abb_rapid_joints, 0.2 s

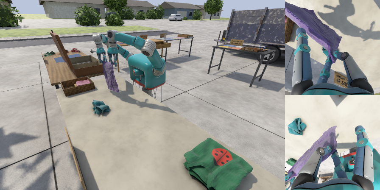R joints 131 53 -92 82 -44 86 51, 460 -95 292, -1 25 -97, -100 -9 -1, 0, tips 0 -8 126, 75 0 122, 0 4 127, -76 0 122. L joints 137 52 -92 79 -52 99 -132, 460 138 333, 9 -3 -100, -99 12 -10, 0, tips 0 8 125, 83 0 119, 0 -4 127, -76 0 122. Torso joints 298. Base. Camera 892 1174 640, -50 -72 -49, -82 58 -1
T_ROB_R: MoveAbsJ [131.3,52.7,-91.6,82.0,-43.6,86.5,51.1], vmax, fine, tool0;
T_ROB_R: g_MoveTo 0.0;
T_ROB_R: Set_thumb [0.0,-8.1,125.9];
T_ROB_R: Set_index [75.0,0.0,122.2];
T_ROB_R: Set_middle [0.0,4.5,127.0];
T_ROB_R: Set_ring [-75.9,0.0,121.8];
T_ROB_L: MoveAbsJ [137.1,52.2,-92.0,78.6,-51.6,98.5,-131.8], vmax, fine, tool0;
T_ROB_L: g_MoveTo 0.0;
T_ROB_L: Set_thumb [0.0,8.2,125.4];
T_ROB_L: Set_index [83.1,0.0,118.7];
T_ROB_L: Set_middle [0.0,-4.5,127.2];
T_ROB_L: Set_ring [-75.7,0.0,122.0];
Set_torso [298.4];
Set_base [0.0,0.0,0.0];

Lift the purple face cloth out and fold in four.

T_ROB_R: MoveAbsJ [134.9,50.9,-94.1,81.2,-47.2,89.6,54.2], vmax, fine, tool0;
T_ROB_R: Set_thumb [0.0,15.0,111.6];
T_ROB_R: Set_index [74.9,0.0,122.3];
T_ROB_R: Set_middle [0.0,-27.2,106.3];
T_ROB_R: Set_ring [-75.8,0.0,121.8];
T_ROB_L: MoveAbsJ [136.9,51.3,-93.8,79.3,-51.7,96.7,-128.9], vmax, fine, tool0;
T_ROB_L: Set_thumb [0.0,-13.9,111.4];
T_ROB_L: Set_index [85.0,0.0,117.1];
T_ROB_L: Set_middle [0.0,27.0,106.5];
T_ROB_L: Set_ring [-75.6,0.0,122.0];
Set_torso [299.8];
Set_base [-0.2,0.0,0.0];
